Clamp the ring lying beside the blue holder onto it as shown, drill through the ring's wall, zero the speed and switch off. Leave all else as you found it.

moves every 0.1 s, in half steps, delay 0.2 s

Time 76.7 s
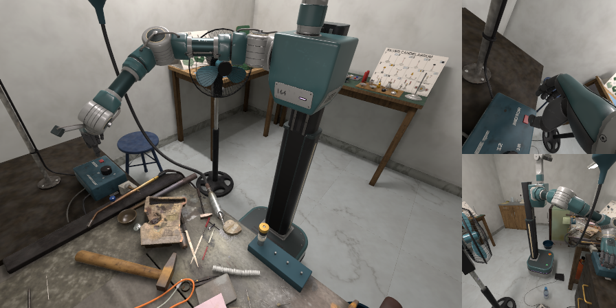C536 R378626425491599510433487573044t515518624i521576626m504576625r487576622l472578609e441543463

R500530507
R503522500
R503514500
hold
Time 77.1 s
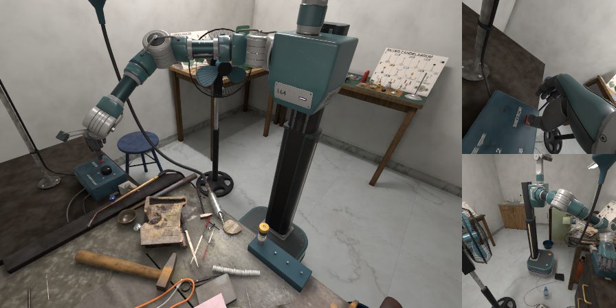C536 R377633427490599510433486573044t515518624i521576626m504576625r487576622l472578609e441546463

hold
R503480500
R504456499500498500500t500498501i500501500r500501500l500501500
R510448493499486498500
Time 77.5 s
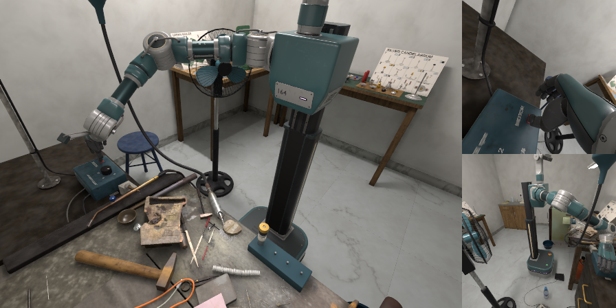C536 R377634427490599510433486573043t515518624i521576626m504576625r487576622l472578609e441547462

R518456484499470498500
R529478471496450495500t500501500
R535496464495436494500e504500556
R537508460497428492500e506508555
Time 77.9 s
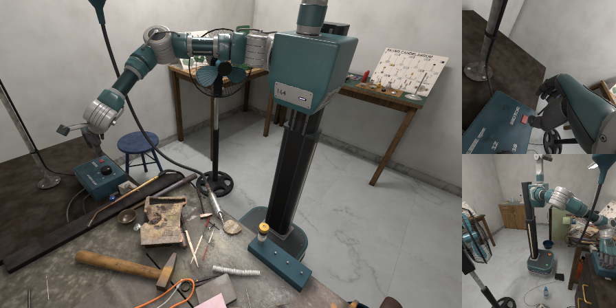C536 R379626425490599508426487566046t515516625i521577626m504576625r487577622l472579609e441542468

R537510460497426492500
R538508457497426492500
R538508457498426491500
R536508458498426491500
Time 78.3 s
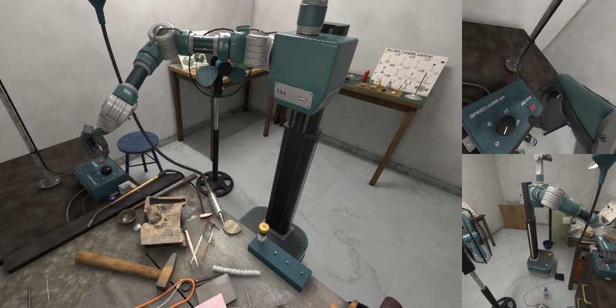C536 R385626417493600502403492525045t515517625i521577626m504576625r487577622l472579609e442542479

R535510459498430491500
R529514469500444493500e501510512
R521522477499460496500e501514502
R512530489500480497500
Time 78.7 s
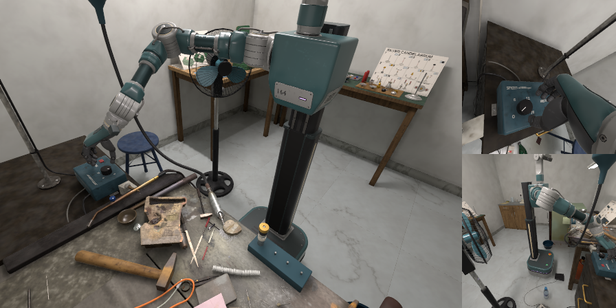C536 R392629409498600499403498474045t515517625i521577626m504576625r487577622l472579609e444542485

R506530495t500504500i500497500m500498501r500497500l500497500
R504520499t500509500i500491500m500492501r500491500l500491500
R503506500498500501500i500491500m500491500
Rt501507498i500496499m500498499r500494500l500494500
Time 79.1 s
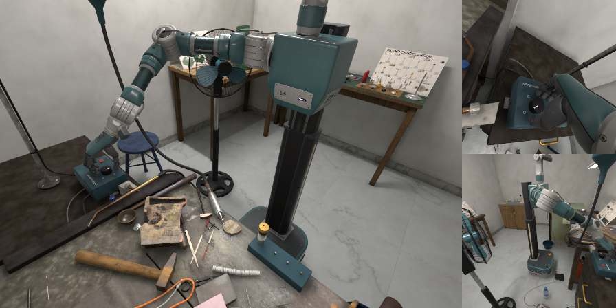C536 R395635405501600500410501457041t515519625i521575626m504575626r487576622l472577609e443544484

Rt501514496i500494498m500497498r500495500l500495500
Rt502520494i500490497m500494498
Rt501516496i500491498
Rt500511497i499494499m500495499
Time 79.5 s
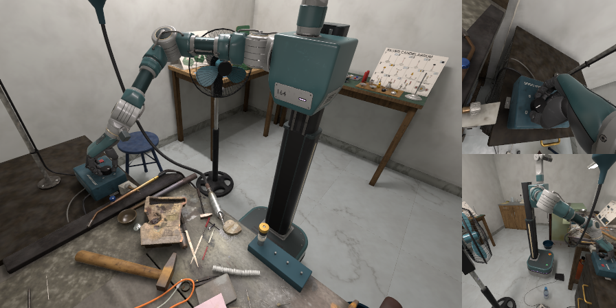C536 R395635405500600499410500457028t515527624i521569625m504571625r487567622l472569609e443545484

Ri499494499
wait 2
R501498502500526500500
R500498500500554500500
R500498500501584502500t500513497
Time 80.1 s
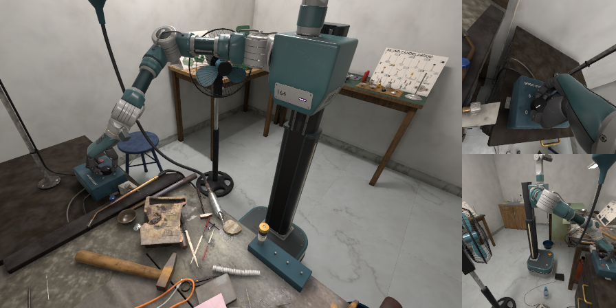C536 R395635405500600499409500458027t515527624i521568625m504570625r487565622l472567609e443545484

R500498500501604502500
R498498501501616502500t500515496i500492498
R500498503503618500500t500517495i500491497m500494498e497516398
R501498504503618500500t500518494i499490497
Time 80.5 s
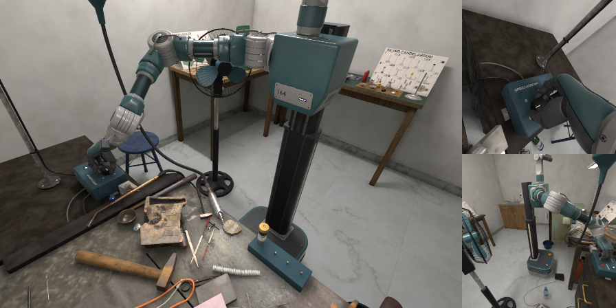C536 R394635405500600499402500518027t516528624i521568625m504570625r487565622l472567609e442547475

R501498504501618502500t500519494i499490497m500492498r500499500l501499500
R502498506501616502500
R504496505501612502500
R504496505502596499500
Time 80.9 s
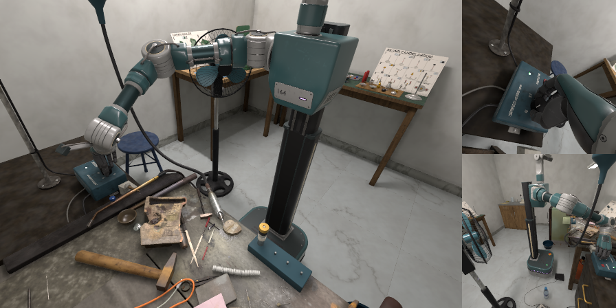C536 R394635405499600499447500585026t516528624i521568625m504570625r487564622l472566609e442551455

R505496504500574500500
R507496502501540502500
R507496502501514502500
hold
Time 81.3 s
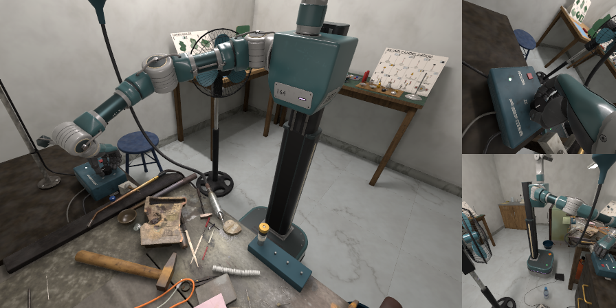C536 R393635406500600500506500600026t516528624i521568625m504570625r487564622l473566609e446558438

hold
Rt499515496i500492498m500495498
Rt499505499i500497500m500498500
Rt500499500i500501500m500501500r500501500
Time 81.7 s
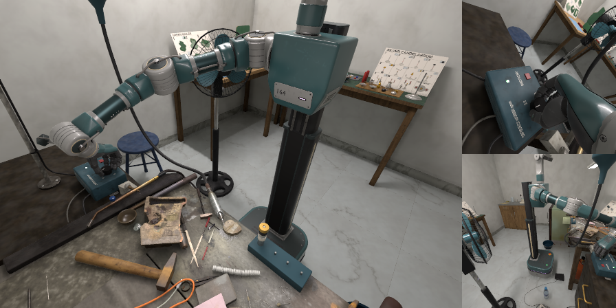C536 R394635406499600500509500600026t516528624i521568625m504569625r487564622l473566609e447559436

R506492501t500499500m500501500r500502500l500502500
R506470501t499499500i500502500m500502500r500503500l500503500
R503444500t499499500i500502500m500503500r500503500l500504500
R501424502t499494500i500506500m500506500r500507500l500507500
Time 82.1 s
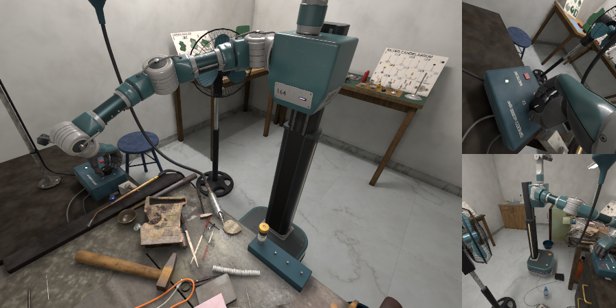C536 R394634406500600500509500600030t517525624i522569625m504570625r487565622l473567609e447559437

R503418500t499492500r500510500l500510500
R503416500t499494500i499504500
R510422497500496500500t499501500i499498500m500497500r500501500l500501500
R534438489500480500500
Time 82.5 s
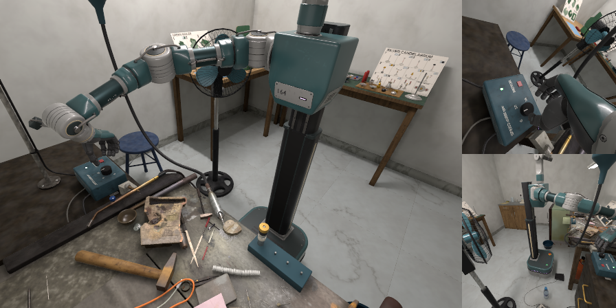C536 R394620406499600500508500600042t516519624i522575625m504576625r487574622l473576609e444552441

R564458482500462500500
R594478475500446500500
R613492471500436497500
R625500467500428497500
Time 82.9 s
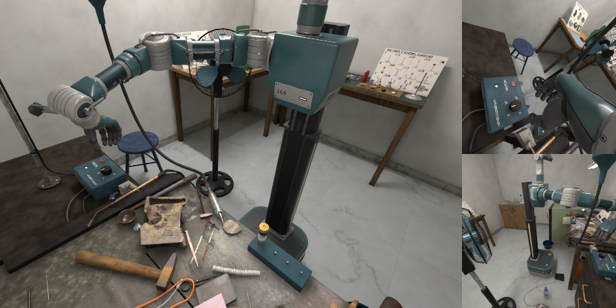C536 R405608403499600500485500599037t515521624i521573625m504573625r487574622l473575609e442543452

R631500465500424497500
R634500466499424498500
R634498466499424498500
R631500465500424497500e508436464
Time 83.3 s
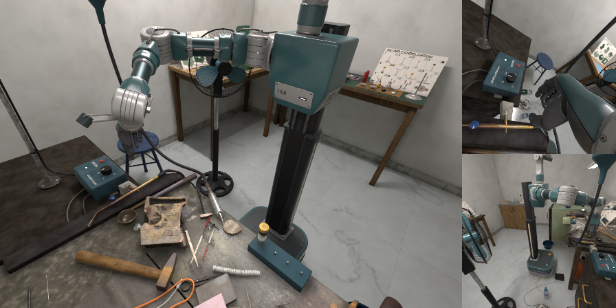C536 R427608397499600500443500582037t515521624i521573625m504573625r487574622l473575609e441541456

R631498465500422497500
R629496466502424499500
R632500467500424497500
R629500466499424498500
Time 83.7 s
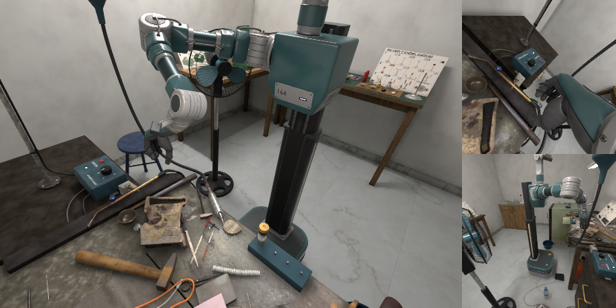C536 R453608390499600500409500541037t515521624i521573625m504573625r487573622l473575609e443532450

R629500466499424498500
R619508469499432498500
R600518473499442498500
R567540483499460498500
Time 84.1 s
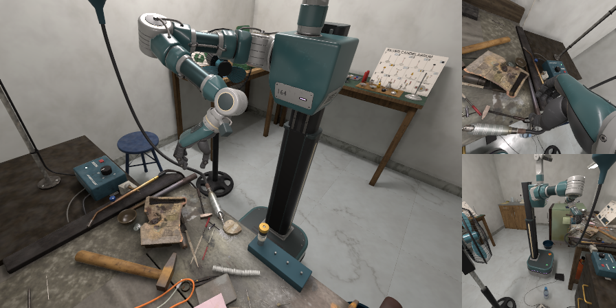C536 R479608383500600500401500488037t515521624i521573625m504573625r487573622l473575609e445531438

R538558491500478500500e513530463
R518572497500490500500e506548478
R509574498
R504570502
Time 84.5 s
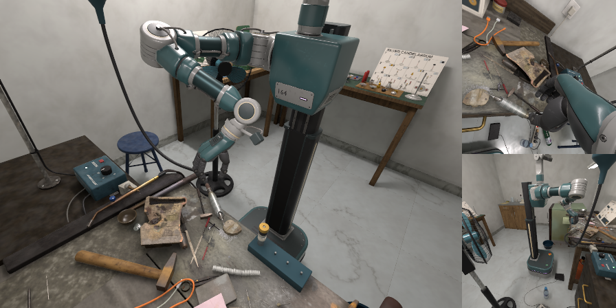C536 R491618380500600500407500464037t515521624i521573625m504573625r487573622l473575609e449535427

R503558500e502544496
R503536500e501534502
R503514500e498514504
hold
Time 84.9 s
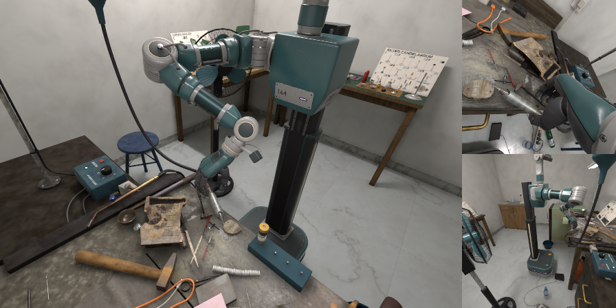C536 R491631380500600500407500463037t515521624i521573625m504573625r487573622l473575609e450546425

hold
hold
R503520498502502499500
R504538495502504499500
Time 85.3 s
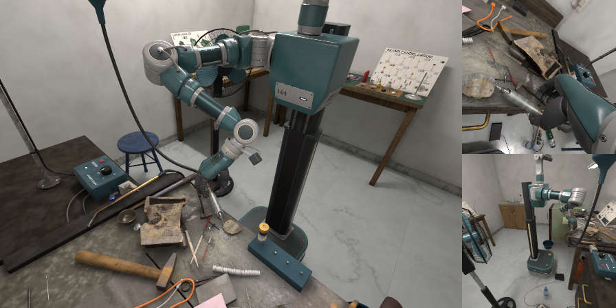C536 R491632380500600499407500463037t515521624i521573625m504573625r487573622l473575609e450548425

R505544496
R504534499
R503518500
R503506500
